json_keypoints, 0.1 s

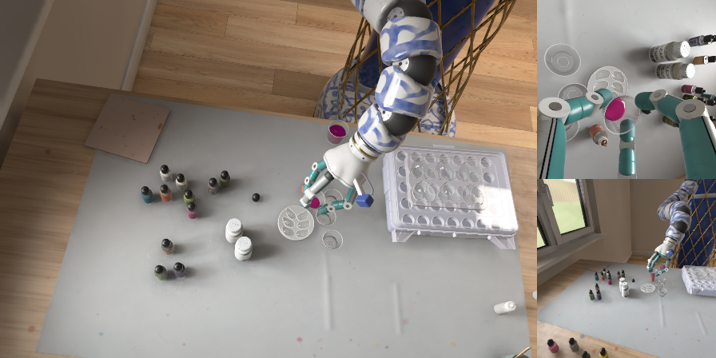R 716 -386 107, 38 -42 -82, -37 -89 28, 32, tips 0 -26 147, 16 10 144, -23 14 147. Camera 1065 -510 944, -42 3 -91, -11 99 9
{"arm": {"points": [669.6, -336.2, 205.8, 725.5, -363.4, 99.9, 706.2, -409.3, 114.2], "thumb": [0.0, -26.0, 146.5], "index": [16.4, 9.6, 144.4], "middle": [-22.7, 14.3, 146.8]}}

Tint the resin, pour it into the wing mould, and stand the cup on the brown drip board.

{"arm": {"points": [723.2, -364.9, 205.5, 781.7, -392.2, 102.7, 772.1, -426.5, 113.1], "thumb": [0.0, -20.9, 144.4], "index": [16.3, 9.6, 144.4], "middle": [-17.9, 7.5, 144.3]}}
